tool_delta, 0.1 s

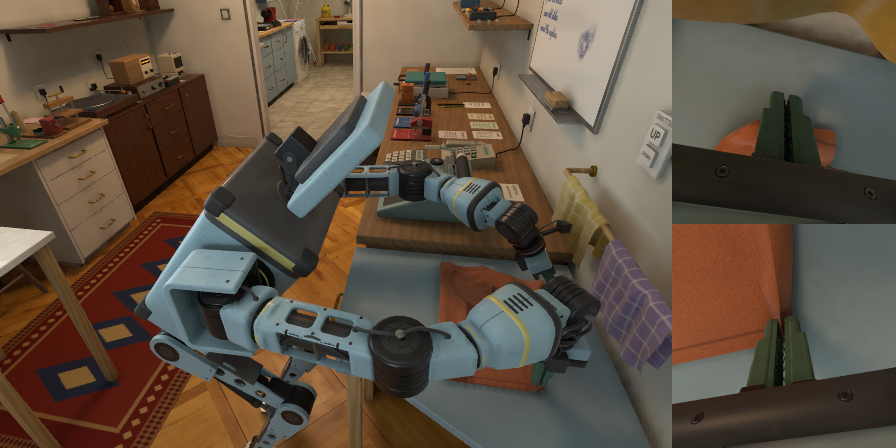R 381 696 480, 1 100 -1, 98 -1 -20, 4. L 517 670 731, 57 82 -11, -19 1 -98, 3. Base. Camera 1459, -2 55 84, 100 4 0

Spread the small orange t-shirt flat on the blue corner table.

R500498495498500500499 L497500480500500500499 B500500500
